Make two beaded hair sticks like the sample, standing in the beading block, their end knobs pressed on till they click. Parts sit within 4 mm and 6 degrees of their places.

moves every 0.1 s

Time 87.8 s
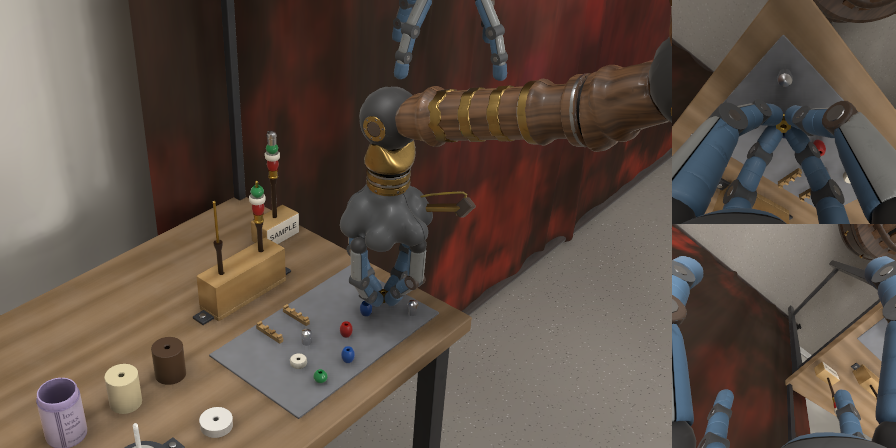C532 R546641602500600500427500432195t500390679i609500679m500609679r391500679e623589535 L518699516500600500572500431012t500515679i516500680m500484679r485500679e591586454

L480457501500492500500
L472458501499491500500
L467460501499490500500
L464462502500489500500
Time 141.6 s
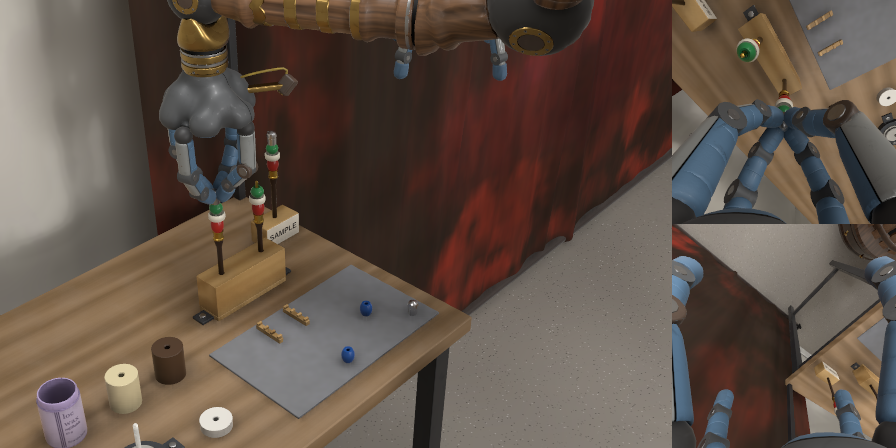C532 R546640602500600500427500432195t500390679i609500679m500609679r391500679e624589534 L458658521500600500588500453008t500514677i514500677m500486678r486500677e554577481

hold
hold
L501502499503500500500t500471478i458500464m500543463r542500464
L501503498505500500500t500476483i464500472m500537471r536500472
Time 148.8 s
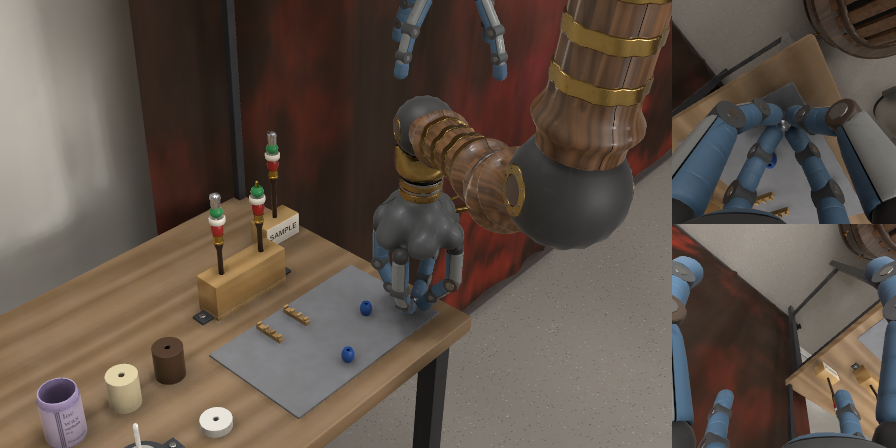C532 R546641602500600500427500432195t500390679i609500679m500609679r391500679e623589535 L529701516500600500588500453012t500516678i516501679m500484678r485500679e550597419

L495470500
L488460502
L481457506
L475458508
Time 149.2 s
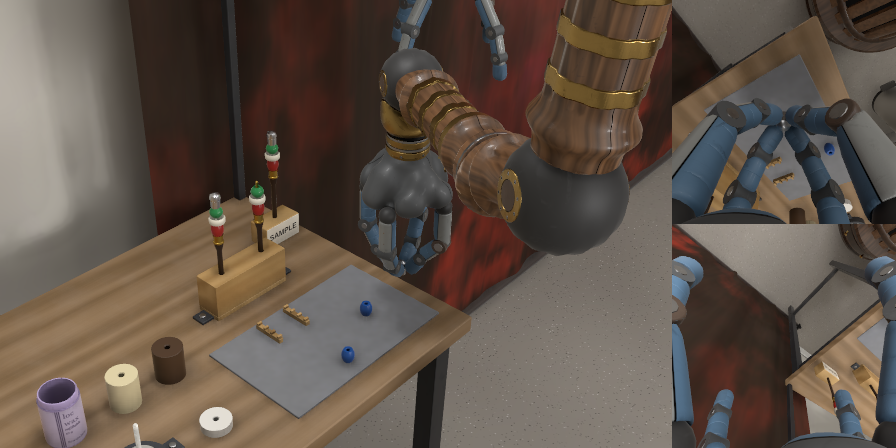C532 R546640602500600500427500432195t500390679i609500679m500609679r391500679e623589535 L524686518500600501588500453012t500516678i516501679m500484678r485500679e549597417

L471460510
L467462510
L465463511
L464465511e526494549
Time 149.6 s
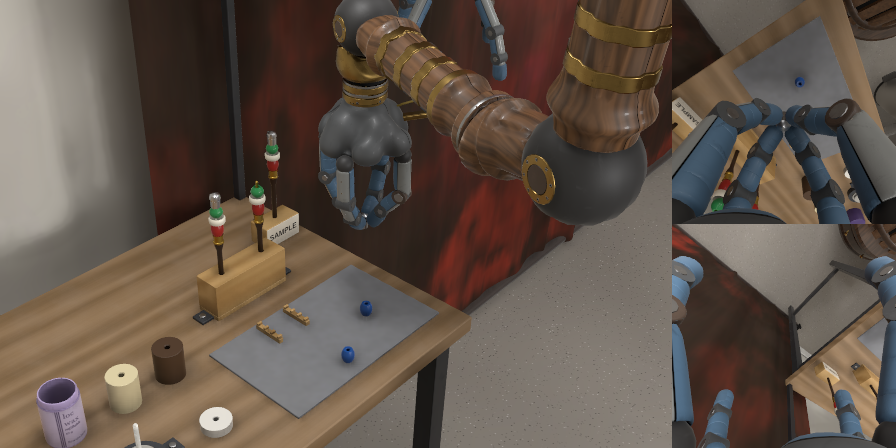C532 R546641602500600500427500432195t500390679i609500679m500609679r391500679e623589535 L510669523501600501588500453012t500516678i516501679m500484678r485500679e556597429

L463467512
L463470512
L459472513
L457474513
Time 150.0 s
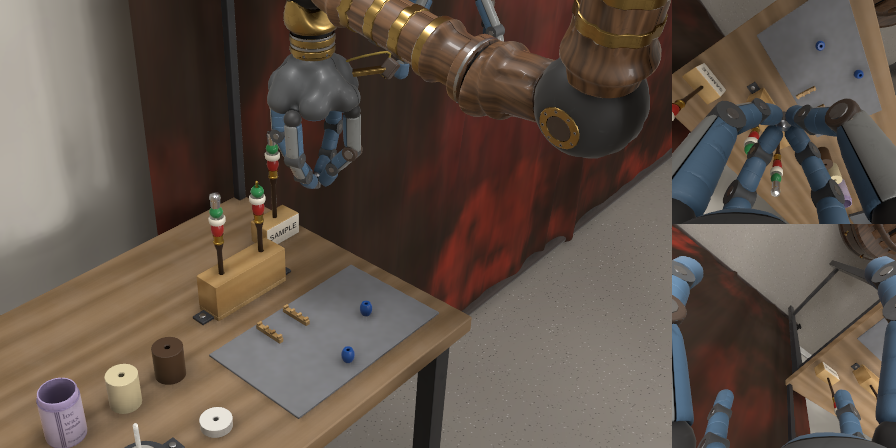C532 R546641602500600500427500432195t500390679i609500679m500609679r391500679e623589535 L490655530501600500588499453012t500516678i516500679m500484678r485500679e562592451

L457478513
L458483513
L466489510
L476494506
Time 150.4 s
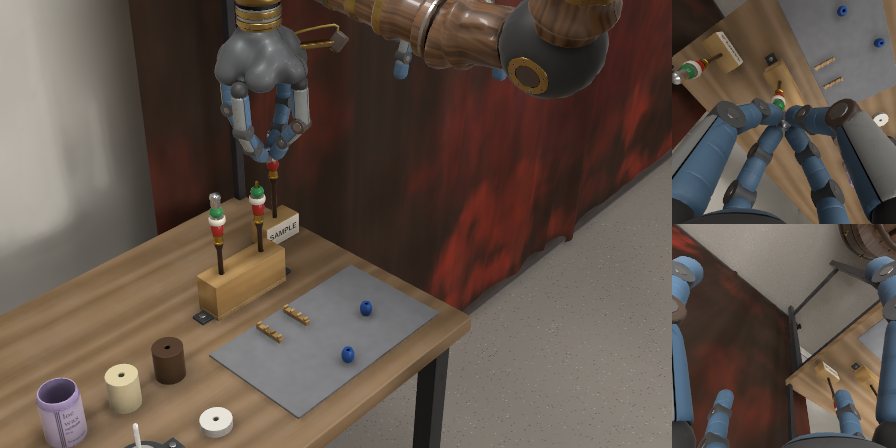C532 R546641602500600500427500432195t500390679i609500679m500609679r391500679e624589534 L474649535501600500588499453012t500516678i516500679m500484678r485500679e556584469

L487498503
hold
hold
L501499498
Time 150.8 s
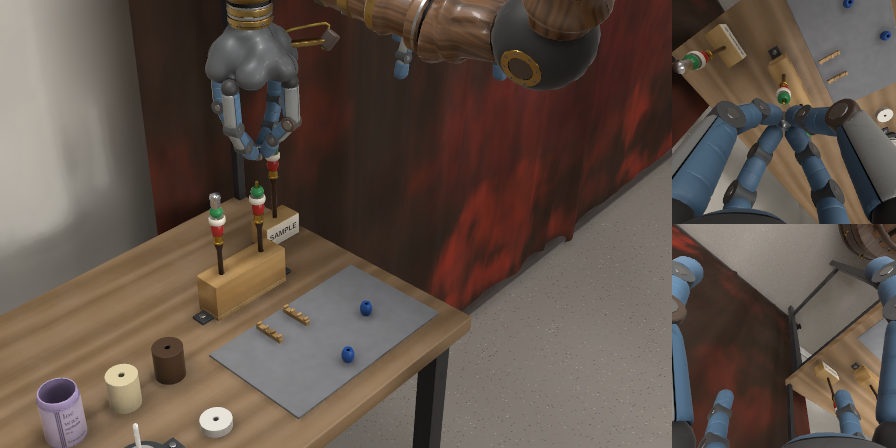C532 R546640602500600500427500432195t500390679i609500679m500609679r391500679e624589534 L472649536500600500588500453012t500516678i516501679m500484678r485500679e554583471

hold
Li494499497m501506497
L500503499
L498509498
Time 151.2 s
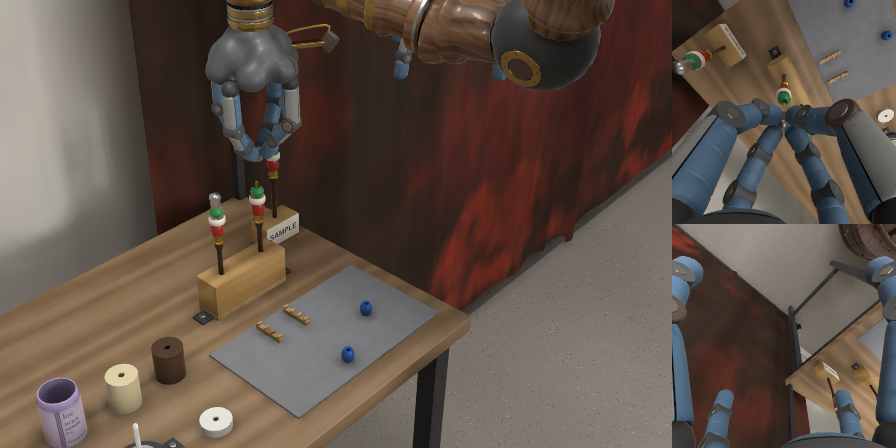C532 R546641602500600500427500432195t500390679i609500679m500609679r391500679e624589535 L472649536500600500588500453012t500516678i516500679m500484678r485500679e554583471

L498514498
L499515498
L500514498e499498504
L500513498
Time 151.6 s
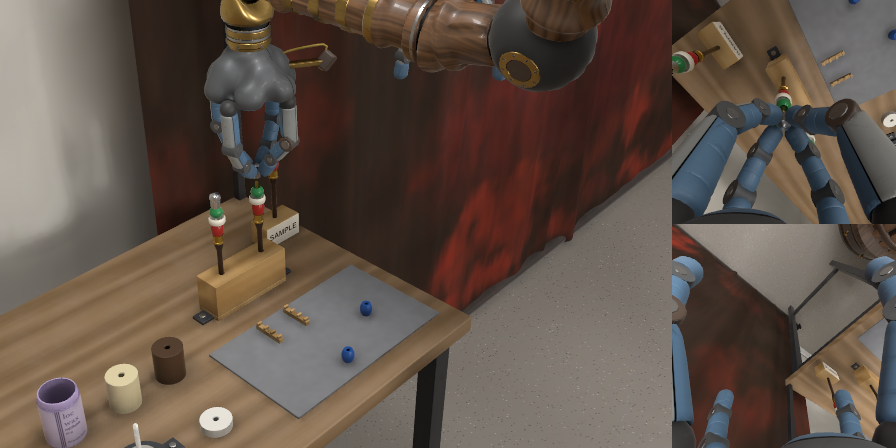C532 R546641602500600500427500432195t500390679i609500679m500609679r391500679e624589534 L471656536500600500588500453012t500516678i517500679m500484678r485500679e553583471

L501510499
L501507499
L501503499
hold
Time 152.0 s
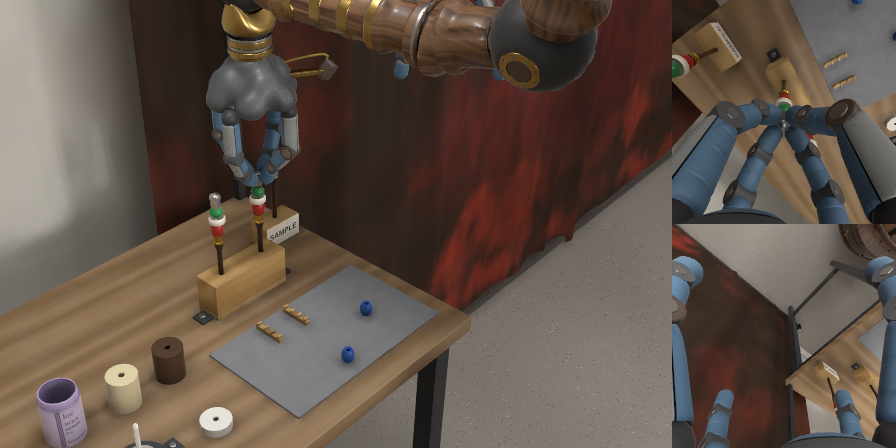C532 R546641602500600500427500432195t500390679i609500679m500609679r391500679e624589534 L471660536500600500588500453012t500516678i517500679m500484678r485500679e553583471

hold
L501500499i493499497
Lt500490494i482498489m501517490r517498490
L501501499t500478486i466499476m501533477r533499476
L501502498t500469476i454499459m501546460r546499459
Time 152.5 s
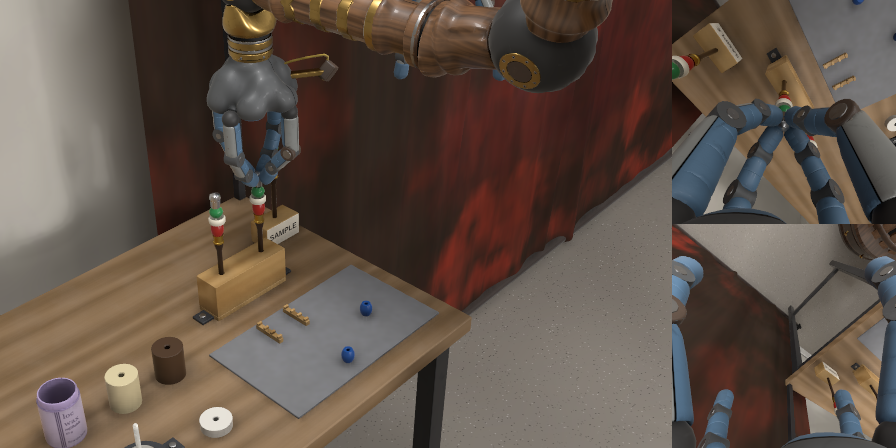C532 R546641602500600500427500432195t500390679i609500679m500609679r391500679e624589534 L471660536500600500588500453009t500514677i515500678m500485678r486500678e553584471

L501504498t500470477
L501506498
L501509497t500471478
L501512496
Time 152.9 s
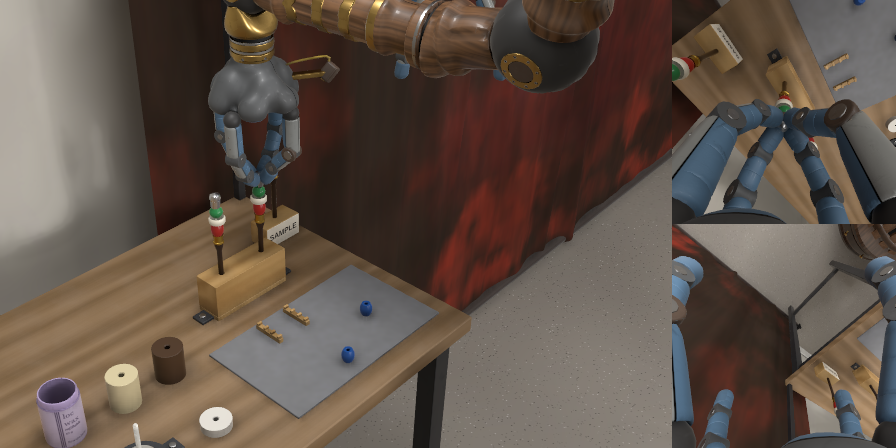C532 R546640602500600500427500432195t500390679i609500679m500609679r391500679e623589535 L472660536500600501588501453008t500513676i515500677m500486678r487500677e553584470

L501513496
L500513496
L500513496
hold
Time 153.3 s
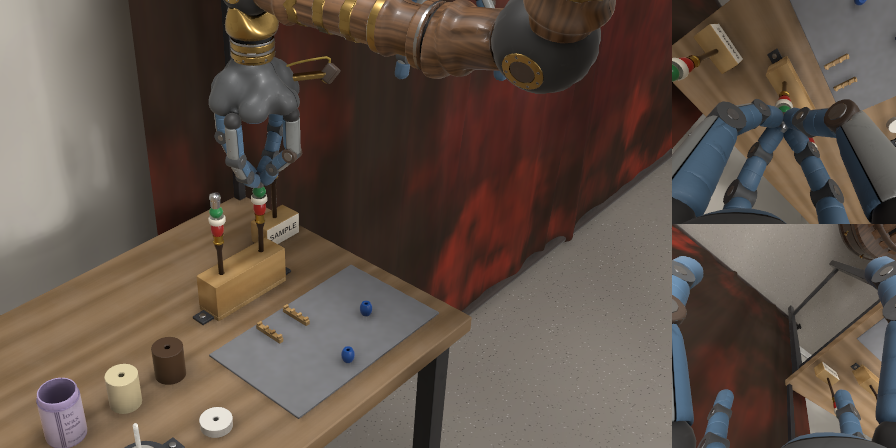C532 R546640602500600500427500432195t500390679i609500679m500609679r391500679e623589535 L472661536499600501588501453008t500513676i515500677m500486678r487500677e553584470

L500508497
L500503497
L499499498
L500496498
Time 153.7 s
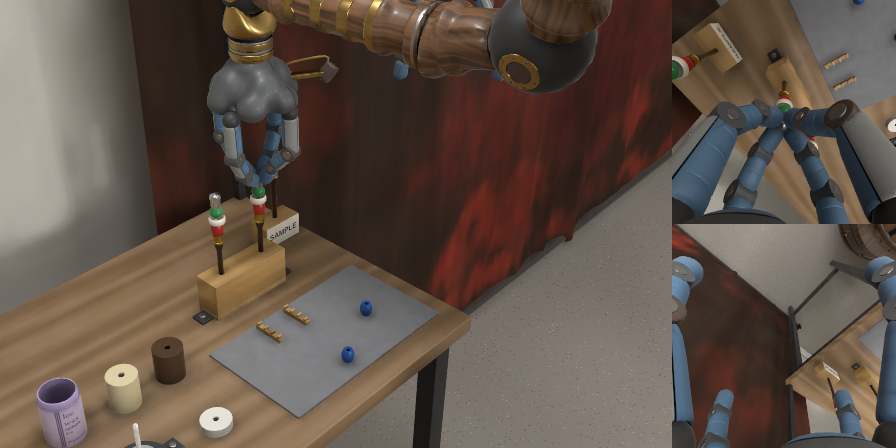C532 R546641602500600500427500432195t500390679i609500679m500609679r391500679e623589535 L471660536500600500588500453008t500513676i515500677m500486678r487500677e553584471

L501494498
L501493498
L501495498
hold
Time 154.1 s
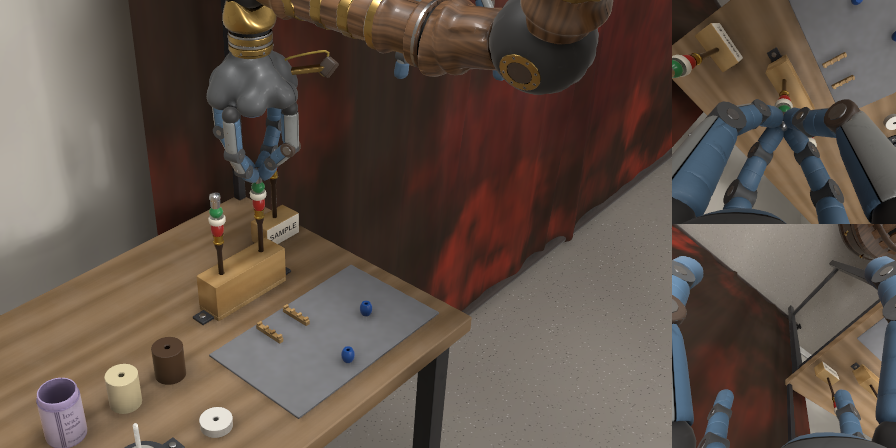C532 R546640602500600500427500432195t500390679i609500679m500609679r391500679e624589534 L471658536500600500588500453008t500513676i515500677m500486678r487500677e553584470

hold
hold
L500502499503500500500t500475482i460500468m500539468r540500468
L501504499505500500500t500480487i467500476m500533476r533500476
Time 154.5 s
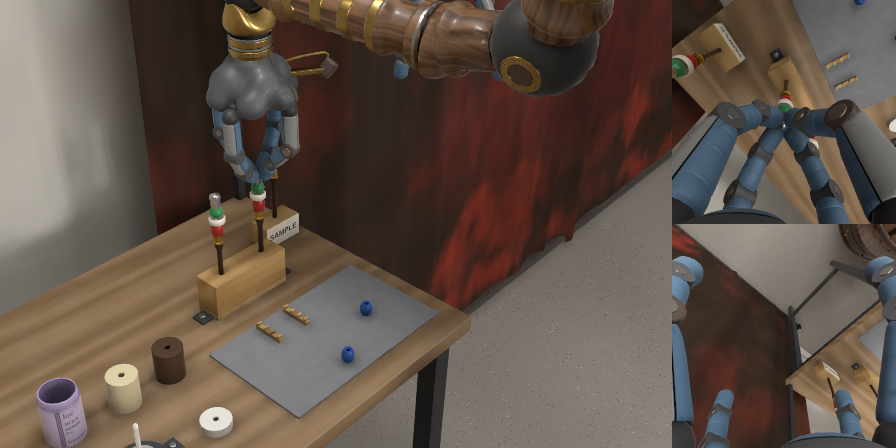C532 R546641602500600500427500432195t500390679i609500679m500609679r391500679e624589535 L471659536500600503588502453008t500513676i515500678m500486678r487500678e554584470

L501504498504500500500t500485491i474500483m500526483r526500483
L501503498t500490495i481500489m500518489r518500489
L501502499t500493496i485500492m500514492r514500492
Lt500494497i488500493m500511494r512499494
Lt500495497i489500494m500509495r510499494
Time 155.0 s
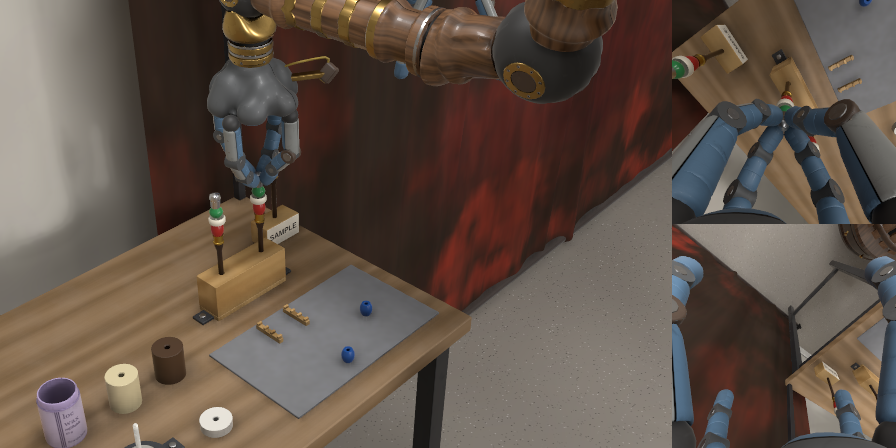C532 R546640602500600500427500432195t500390679i609500679m500609679r391500679e623589535 L471660536500600505588503453010t500515677i516500679m500485678r486500678e554585468

Lt500496498i490500495m500508496r509499495
Lt500497499i493500497m500506497r507500497
Lt500499500i498500499m500502499r502500499
Lt500500499i500500499m500500499r499500500
Lt500501500i501500500m500499500
Lt500502500i502500500m500498500r498500500
Lt500503500i502500500m500498500r498500500
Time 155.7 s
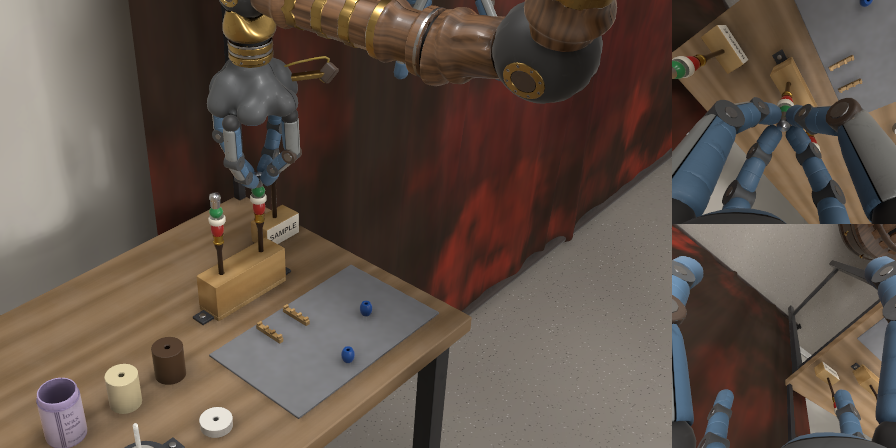C532 R546641602500600500427500432195t500390679i609500679m500609679r391500679e623589535 L471660536500600505588503453015t500517678i518500679m500483679r483500679e554585468

Lt500506500i506500500m500493500r492500500
Lt500512501i511500500m500488500r485500500
Lt500512501i512500500m500487500
hold
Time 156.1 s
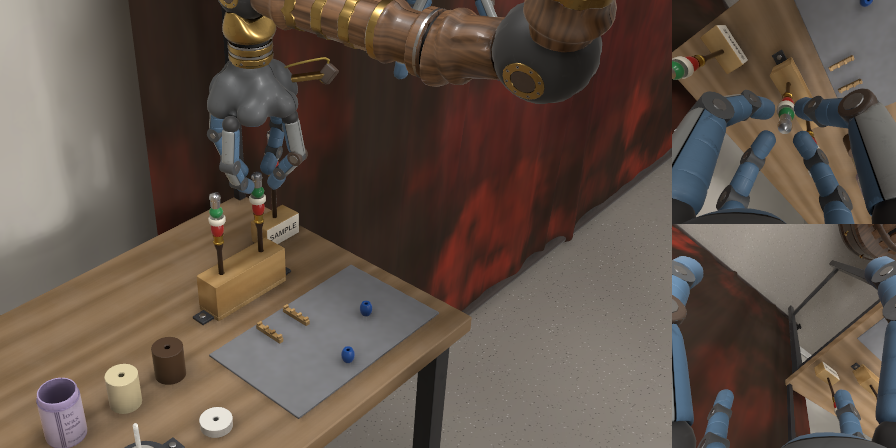C532 R546640602500600500427500432195t500390679i609500679m500609679r391500679e624589535 L471661536500600505588503453039t500530679i528500679m500471678r470500678e554585468

hold
hold
L500498499
L500490499
L501481498
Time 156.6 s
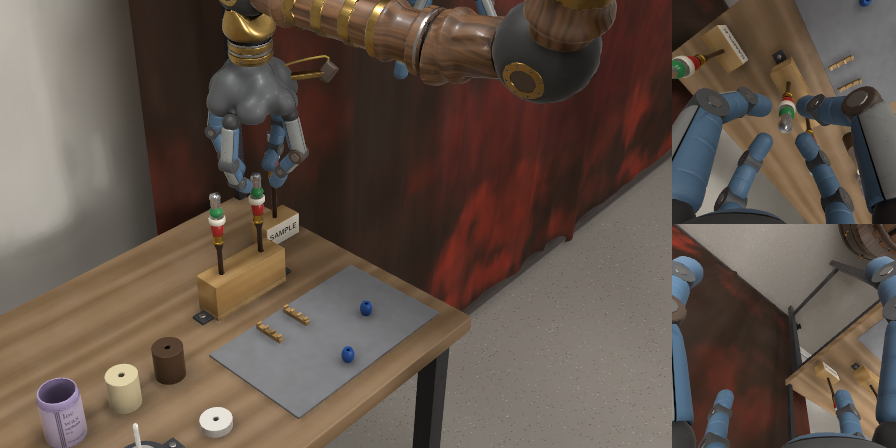C532 R546641602500600500427500432195t500390679i609500679m500609679r391500679e624589534 L471659536500600505588503453044t500531679i531500679m500468678r468500679e554585468

L503470496
L505463492e505498504
L508460488
L512459485
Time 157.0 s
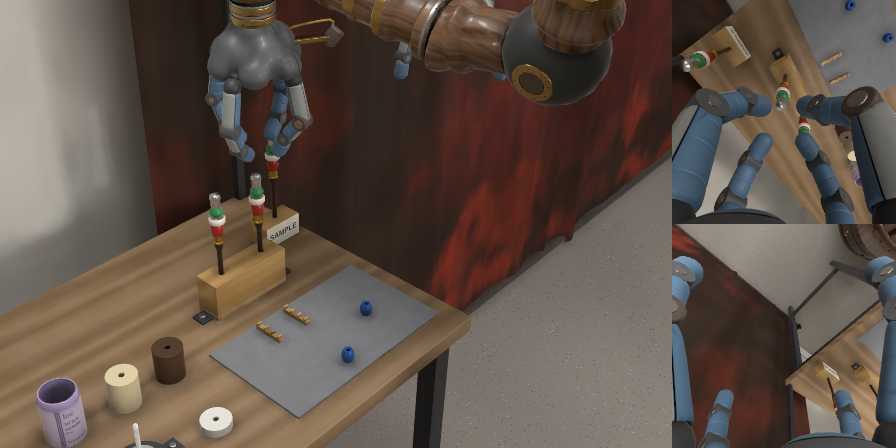C532 R546640602500600500427500432195t500390679i609500679m500609679r391500679e624589534 L473646534499600506588503453044t500531679i531500679m500468678r468500679e557586467

L512461483
L510466484
L507473489
L504482493
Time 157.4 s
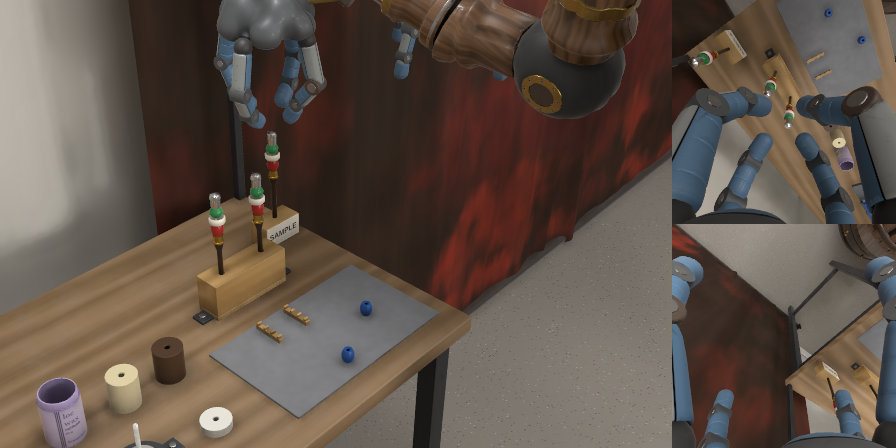C532 R546640602500600500427500432195t500390679i609500679m500609679r391500679e623589535 L478628528499600506588504453044t500531679i531500679m500468678r468500679e559587463

L502491497
hold
hold
hold
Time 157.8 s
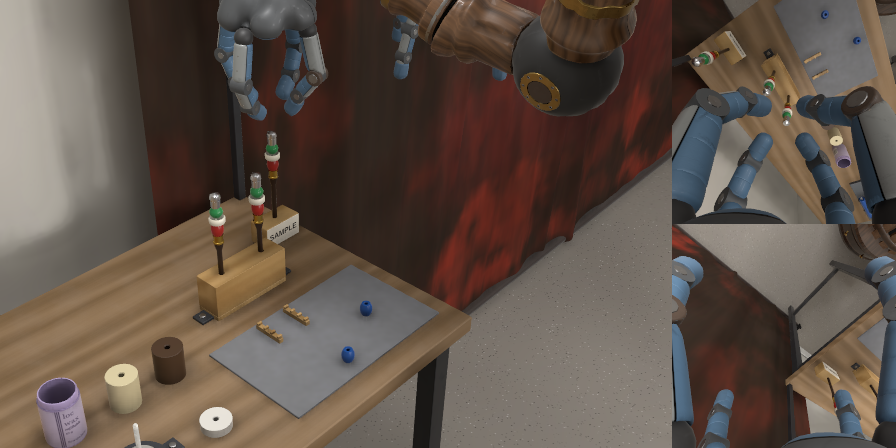C532 R546641602500600500427500432195t500390679i609500679m500609679r391500679e623589535 L478626527500600505588503453044t500531679i531500679m500468678r468500679e559587464

hold
hold
L500499498
hold
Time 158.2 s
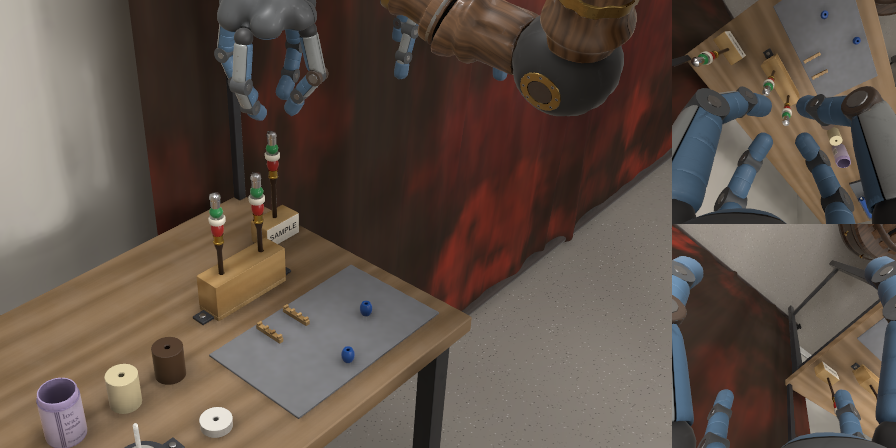C532 R546640602500600500427500432195t500390679i609500679m500609679r391500679e624589535 L478626527500600505588503453044t500531679i531500679m500468678r468500679e559587464

hold
hold
hold
hold
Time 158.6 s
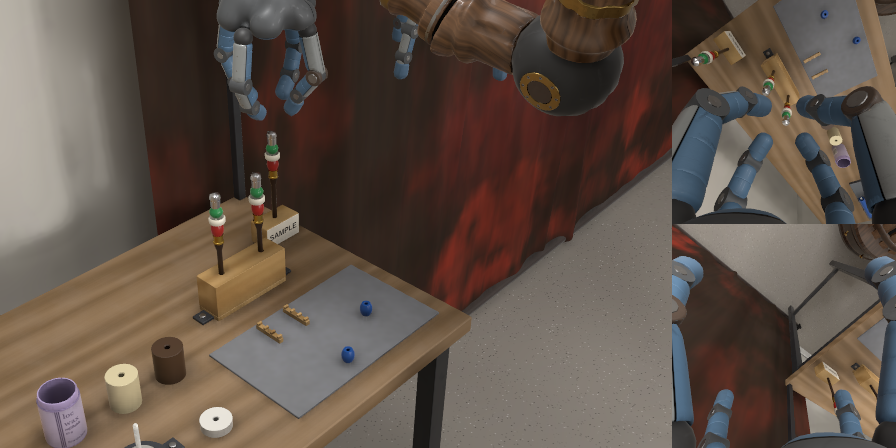C532 R546641602500600500427500432195t500390679i609500679m500609679r391500679e623589535 L478626527500600505588503453044t500531679i531500679m500468678r468500679e559587464

done
